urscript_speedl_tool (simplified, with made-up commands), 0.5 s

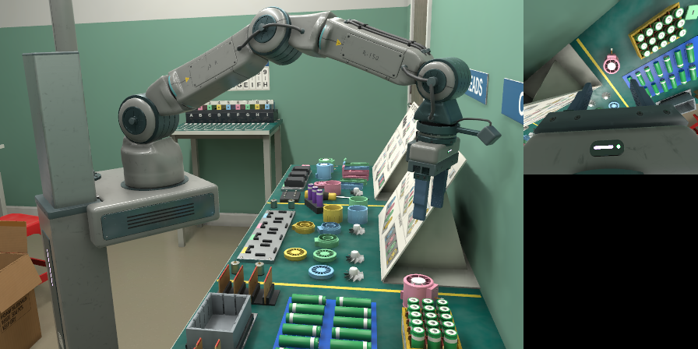R 287 285 854, -5 100 5, -63 1 -77, 70. Base. Camera 1285, -1 24 97, 100 4 0

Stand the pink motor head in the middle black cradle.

speedl(in_tool([0.011, 0.003, 0.181, 0.00, -0.01, 0.16]), a=5)
rq_move(93)
set_base([0.000, 0.000, 0.000])
